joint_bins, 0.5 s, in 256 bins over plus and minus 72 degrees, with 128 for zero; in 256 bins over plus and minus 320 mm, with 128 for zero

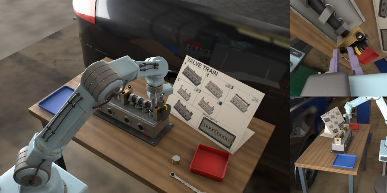R joints 45 37 42 93 -47 72 -72, 567 -161 197, 0 0 -100, 84 -55 0, 21. Torso joints 493. Base. Camera -224 -666 1030, 63 44 -64, 57 -82 0

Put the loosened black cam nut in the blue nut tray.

113 124 107 126 144 123 222 75 128 128 128 128
